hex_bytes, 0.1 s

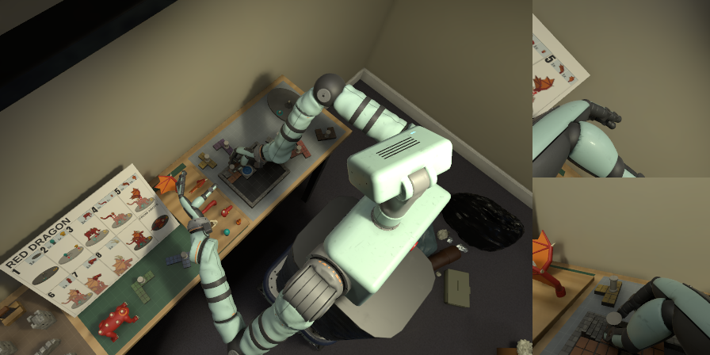R -46 1223 579, -50 76 -41, -66 -2 75, 3, tips 13 27 105, 13 50 106, 5 37 56. L -132 999 428, 37 -12 92, 92 -2 -38, 81, tips 13 10 103, 18 -89 104, 3 -89 105. Base. Camera 1265, 6 91 40, 100 -6 0

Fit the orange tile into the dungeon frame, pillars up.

800800800800800800F8E8007E08067FF8218078008007F4800800800800800800000800800800800800800800800800800800800
